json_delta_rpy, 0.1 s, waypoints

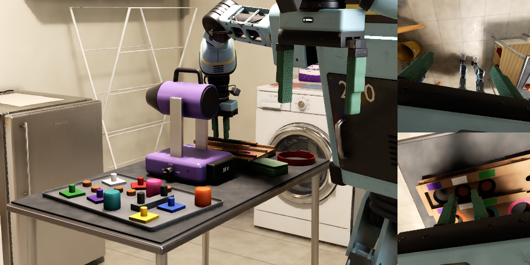R -148 -800 58, -12 -5 -99, -38 92 0, 28. L 526 214 360, 0 0 -100, 0 -100 0, 110. Base. Camera 1165 781 483, -60 -78 -20, -79 61 0

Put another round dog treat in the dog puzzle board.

{"right": {"position": {"x": 10.4, "y": 29.9, "z": 30.0}, "rotation": {"roll": 0.4, "pitch": -0.3, "yaw": 0.3}}, "left": {"position": {"x": -0.5, "y": 0.0, "z": -0.1}, "rotation": {"roll": -0.1, "pitch": 0.1, "yaw": 0.0}}, "base": {"forward": 0.0, "left": 0.1, "turn_left": 0.0}}
